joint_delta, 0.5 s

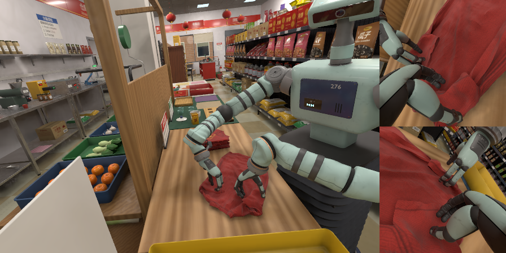R joints 57 35 -44 68 117 -90 -43, 533 -118 838, 0 -1 -100, -14 99 -1, 19, tips 13 24 104, 18 55 105, 3 55 105. L joints 58 25 -54 94 81 -98 37, 458 6 851, -10 30 -95, -48 82 31, 59, tips 13 -4 105, 18 -75 105, 3 -75 105. Torso joints 255. Base. Camera 840 373 1333, -39 -84 -37, -89 45 -10

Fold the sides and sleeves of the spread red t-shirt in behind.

R498496500493497503493502t500499500i500500500m500501500 L495500499498493506495501t500499500i500500500m500500500 B500500500
